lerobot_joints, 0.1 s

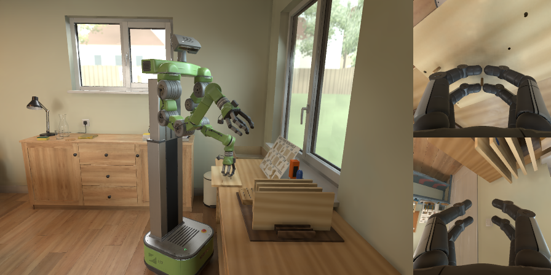R joints 18 -7 71 74 39 -108 -59, 628 -354 1185, 75 -16 -64, 21 98 0, 36, tips 18 -26 147, 18 26 147, -18 26 147, -18 -26 146. L joints -20 -47 73 55 28 -94 -42, 352 100 762, 3 0 -100, 0 100 0, 2, tips 18 10 130, 18 -8 130, -18 -9 130, -18 9 130. Torso joints 762. Base. Camera 992 -1337 1362, -49 85 -20, 87 50 1
{"right_j1.pos": 18.1, "right_j2.pos": -6.5, "right_j3.pos": 71.0, "right_j4.pos": 74.3, "right_j5.pos": 39.2, "right_j6.pos": -107.8, "right_j7.pos": -59.2, "right_grip.pos": 28, "right_thumb_x.pos": 18.4, "right_thumb_y.pos": -25.8, "right_thumb_z.pos": 146.6, "right_index_x.pos": 18.4, "right_index_y.pos": 25.9, "right_index_z.pos": 146.7, "right_middle_x.pos": -18.4, "right_middle_y.pos": 26.3, "right_middle_z.pos": 146.6, "right_ring_x.pos": -18.4, "right_ring_y.pos": -26.1, "right_ring_z.pos": 146.3, "left_j1.pos": -20.1, "left_j2.pos": -46.9, "left_j3.pos": 72.7, "left_j4.pos": 55.2, "left_j5.pos": 28.0, "left_j6.pos": -94.5, "left_j7.pos": -41.6, "left_grip.pos": 2, "left_thumb_x.pos": 18.5, "left_thumb_y.pos": 10.2, "left_thumb_z.pos": 130.1, "left_index_x.pos": 18.4, "left_index_y.pos": -8.1, "left_index_z.pos": 129.8, "left_middle_x.pos": -18.4, "left_middle_y.pos": -8.8, "left_middle_z.pos": 129.9, "left_ring_x.pos": -18.4, "left_ring_y.pos": 9.2, "left_ring_z.pos": 130.0, "t1.pos": 761.6, "forward.pos": 0.0, "left.pos": 0.0, "turn_left.pos": 0.0}

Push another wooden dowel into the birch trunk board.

{"right_j1.pos": 18.1, "right_j2.pos": -6.5, "right_j3.pos": 71.1, "right_j4.pos": 74.3, "right_j5.pos": 39.2, "right_j6.pos": -107.9, "right_j7.pos": -59.2, "right_grip.pos": 28, "right_thumb_x.pos": 18.4, "right_thumb_y.pos": -25.8, "right_thumb_z.pos": 146.6, "right_index_x.pos": 18.4, "right_index_y.pos": 26.7, "right_index_z.pos": 146.3, "right_middle_x.pos": -18.4, "right_middle_y.pos": 26.8, "right_middle_z.pos": 146.3, "right_ring_x.pos": -18.4, "right_ring_y.pos": -26.7, "right_ring_z.pos": 146.4, "left_j1.pos": -20.1, "left_j2.pos": -46.8, "left_j3.pos": 72.6, "left_j4.pos": 55.2, "left_j5.pos": 28.0, "left_j6.pos": -94.5, "left_j7.pos": -41.6, "left_grip.pos": 10, "left_thumb_x.pos": 18.5, "left_thumb_y.pos": 14.2, "left_thumb_z.pos": 131.1, "left_index_x.pos": 18.4, "left_index_y.pos": -14.3, "left_index_z.pos": 130.4, "left_middle_x.pos": -18.4, "left_middle_y.pos": -14.6, "left_middle_z.pos": 130.4, "left_ring_x.pos": -18.4, "left_ring_y.pos": 14.3, "left_ring_z.pos": 130.6, "t1.pos": 761.5, "forward.pos": -0.2, "left.pos": 0.0, "turn_left.pos": 0.0}
